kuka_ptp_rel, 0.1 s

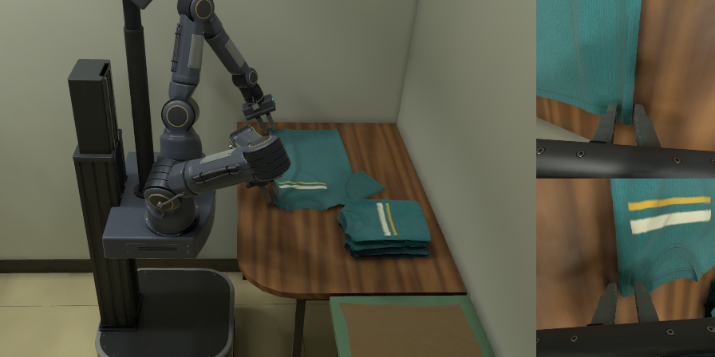R joints 13 53 63 132 86 -75 20, 361 -44 30, 41 0 -91, 91 0 41, 22. L joints -5 9 -42 131 16 11 36, 359 378 29, 41 3 -91, -91 0 -41, 22. Torso joints 411. Base. Camera 267 -1585 1163, 4 82 -57, 100 -3 3

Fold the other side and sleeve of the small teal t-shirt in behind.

R: PTP_REL {A1 -0.07, A2 -0.60, A3 0.66, A4 0.18, A5 0.90, A6 -0.13, A7 -0.04}
L: PTP_REL {A1 -3.33, A2 -1.09, A3 -3.03, A4 0.16, A5 -3.58, A6 0.74, A7 3.43}
